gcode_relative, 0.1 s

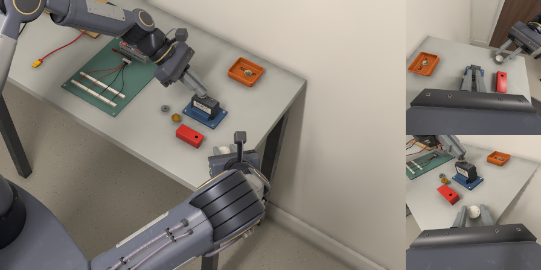R 597 -19 24, 38 74 -55, 89 -46 0, 30. L 643 129 86, 35 -69 -63, -89 -45 0, 7. Camera 24 -586 1174, 39 45 -80, 77 -63 3

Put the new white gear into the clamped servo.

T1 G91 G1 X0.0 Y0.0 Z0.0 A0.0 B0.0 C0.0 S0.3
T2 G91 G1 X0.2 Y-0.2 Z-2.1 A0.0 B0.0 C0.0 S0.1
